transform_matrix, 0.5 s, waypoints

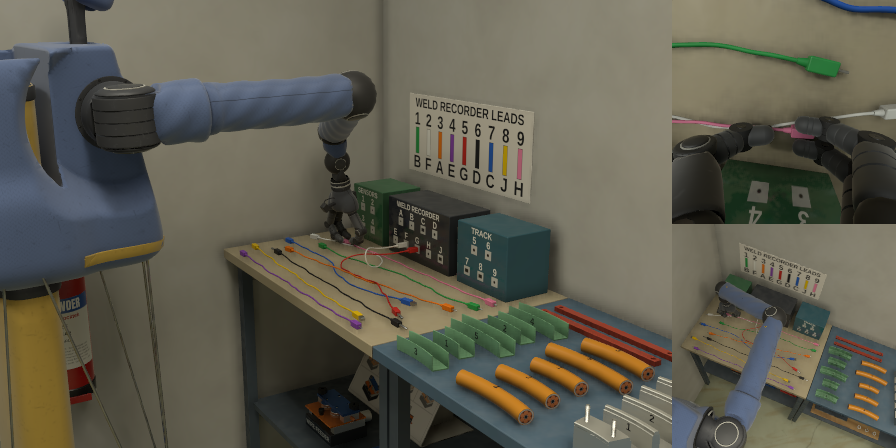R 874 142 11, 17 3 -99, -9 100 2, 22, tips 0 -23 159, 15 22 160, -15 21 160. Base. Camera -503 -1916 739, 52 81 -26, 84 -55 -2
matrix: -0.981 -0.094 0.168 0.874 -0.090 0.995 0.034 0.142 -0.170 0.018 -0.985 0.011; gripper: 0.022; thumb: 0.000 -0.023 0.159; index: 0.015 0.022 0.160; middle: -0.015 0.021 0.160
base: 0.000 0.000 0.000

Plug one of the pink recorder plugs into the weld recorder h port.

matrix: -0.981 -0.094 0.168 0.854 -0.090 0.995 0.033 0.143 -0.170 0.017 -0.985 0.010; gripper: 0.023; middle: -0.015 0.023 0.161
